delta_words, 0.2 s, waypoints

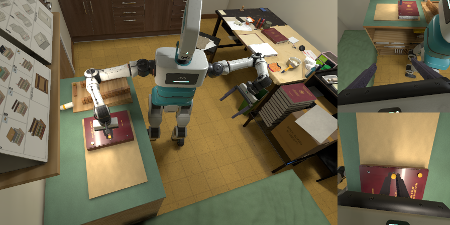R -247 1057 560, 0 100 0, -97 0 -24, 17. L 482 893 722, -57 80 -18, -43 -10 90, 128. Base. Camera 1151, 9 80 59, 99 -12 0

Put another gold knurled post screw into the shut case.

R left 1 down 18 away 1 tipaway 0 close 17 L right 0 B500500500
